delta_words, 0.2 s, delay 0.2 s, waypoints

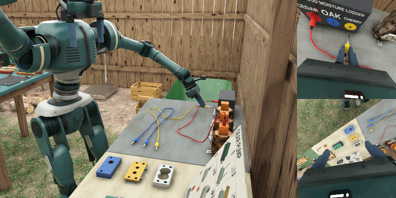R -200 125 895, 0 100 0, 56 0 83, 110. L 308 569 1439, 55 82 -15, -27 0 -96, 12. Base. Camera 626, 0 35 94, 100 1 0

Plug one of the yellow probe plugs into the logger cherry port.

R right 0 L right 6 down 4 near 3 tipaway 0 close 12 B501500500
